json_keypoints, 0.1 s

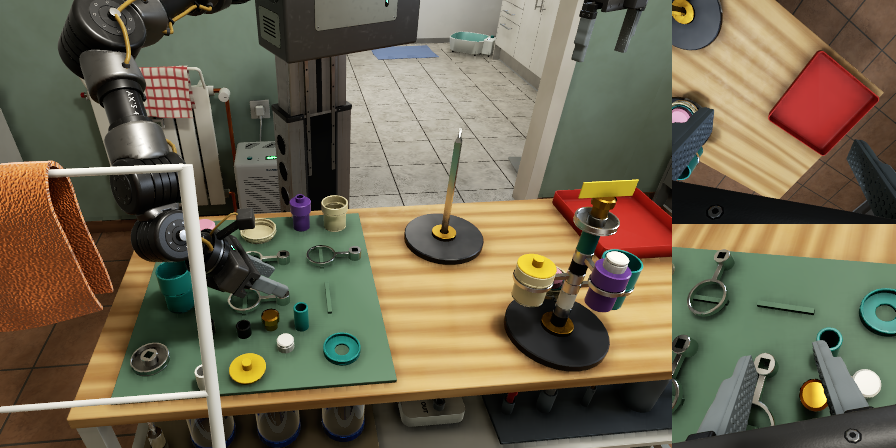R 534 -401 96, 0 71 -70, 100 0 0, 47. L 562 264 393, 0 0 -100, 0 100 0, 110. Base. Camera 1121 -602 647, -71 39 -58, 48 87 0
{"right": {"points": [534.3, -486.4, 180.6, 500.8, -400.9, 96.3, 567.6, -400.6, 96.6]}, "left": {"points": [562.1, 263.7, 513.3, 562.1, 328.7, 393.3, 562.2, 198.7, 393.3]}, "base": [0.0, 0.0, 0.000]}

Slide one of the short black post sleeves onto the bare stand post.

{"right": {"points": [546.9, -532.3, 167.5, 508.5, -449.5, 82.7, 575.1, -445.5, 82.6]}, "left": {"points": [562.6, 264.2, 512.9, 562.4, 329.2, 392.9, 562.6, 199.2, 392.9]}}
